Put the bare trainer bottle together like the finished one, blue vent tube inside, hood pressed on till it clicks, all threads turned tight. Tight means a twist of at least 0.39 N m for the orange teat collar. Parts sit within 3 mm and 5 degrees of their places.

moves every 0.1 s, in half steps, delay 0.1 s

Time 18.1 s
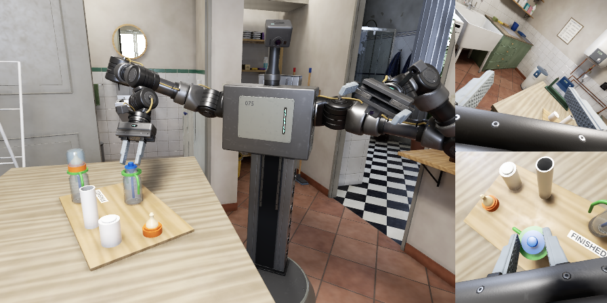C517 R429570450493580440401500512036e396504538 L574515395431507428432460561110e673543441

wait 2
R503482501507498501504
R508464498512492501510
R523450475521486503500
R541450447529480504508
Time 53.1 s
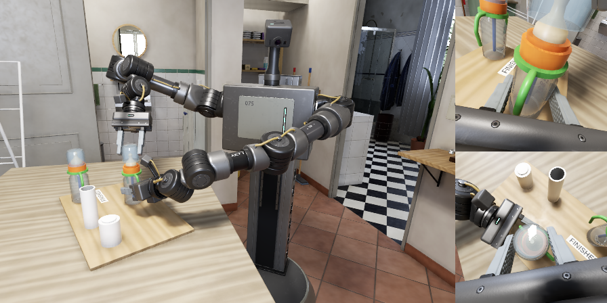C517 R429564450503582443400500494048e396504542 L427591453424529558560500580053e537557443

R500530500e498508496
R500526500
R501532502
R498538501
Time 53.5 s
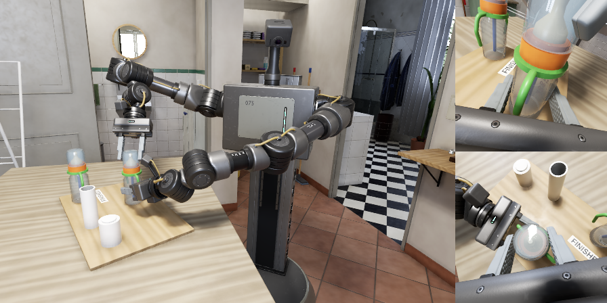C517 R429567450503581441400500494049e395506542 L427591453423529557560500580053e537557444

R498538501
R498538501
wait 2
R498528501
R498516501
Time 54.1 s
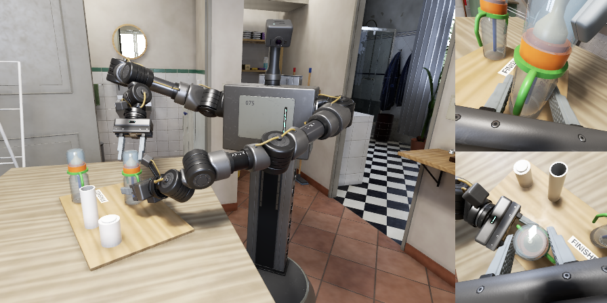C517 R429567450503580441400499494048e395506542 L427591453423529557560500580053e537557444

R498504501
R498494501
R501492502
hold
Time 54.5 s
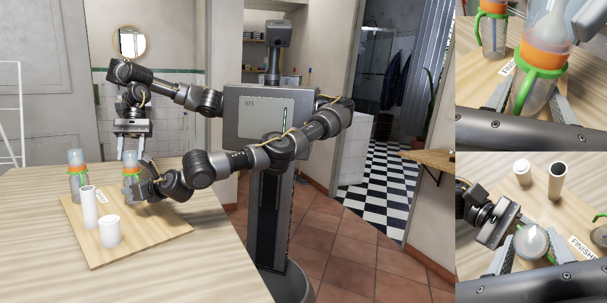C517 R429567450503581442400500495048e395506542 L427591453424529558560499580053e537557443

hold
hold
R501496502502500499500
R500500500500500500500
